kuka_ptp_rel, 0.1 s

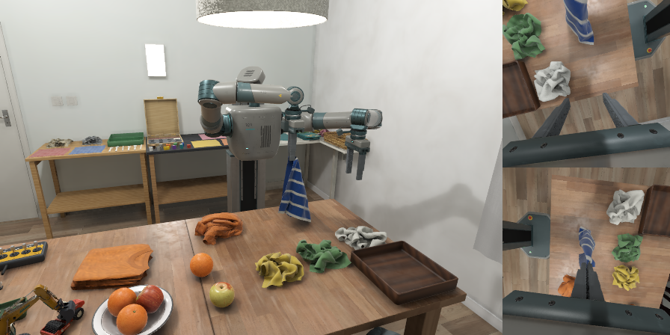R joints 120 14 -101 90 118 -87 -16, 578 1 338, 0 0 -100, 100 -3 0, 2. L joints 99 49 -86 100 97 -99 -43, 607 300 243, 0 0 -100, -100 8 0, 80. Torso joints 630. Base. Camera 1730 -536 712, -91 28 -32, 30 96 0

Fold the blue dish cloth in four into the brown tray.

R: GRIP(0.5)
